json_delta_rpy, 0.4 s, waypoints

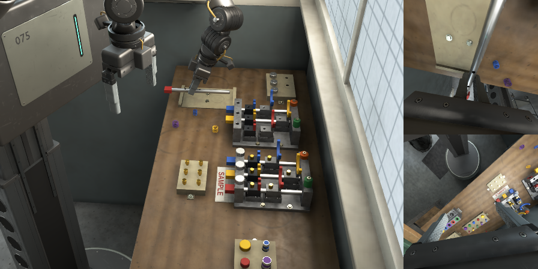R 312 43 406, 0 0 -100, 0 100 0, 110. L 124 546 65, -34 -17 -93, 47 -88 -1, 13. Base. Camera 875 -577 964, -42 65 -63, 84 54 0

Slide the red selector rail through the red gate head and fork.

{"right": {"position": {"x": -0.5, "y": -1.0, "z": 0.1}, "rotation": {"roll": -0.4, "pitch": -0.1, "yaw": 0.0}}, "left": {"position": {"x": 22.0, "y": -85.1, "z": 20.0}, "rotation": {"roll": -0.2, "pitch": 0.1, "yaw": 0.0}, "grip": 0.00}}
